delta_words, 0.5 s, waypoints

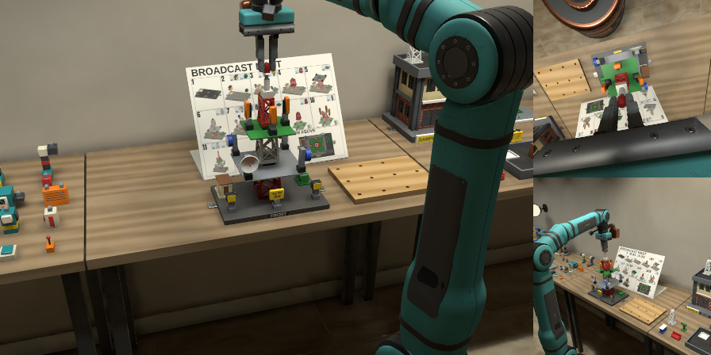R -1 367 1189, 0 100 0, -96 0 -28, 15. Camera 707, 0 48 88, 100 0 0

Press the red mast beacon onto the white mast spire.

R down 6 tipaway 0 close 8
